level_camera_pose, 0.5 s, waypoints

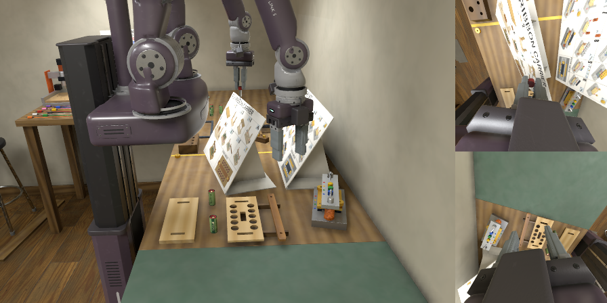R 132 327 768, 1 100 0, -89 0 -46, 55. L 38 285 1315, -2 100 2, 97 2 -24, 15. Base. Camera 1488, -1 39 92, 100 3 0
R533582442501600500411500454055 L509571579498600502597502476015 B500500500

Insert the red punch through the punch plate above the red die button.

L540574547499600500597501475007
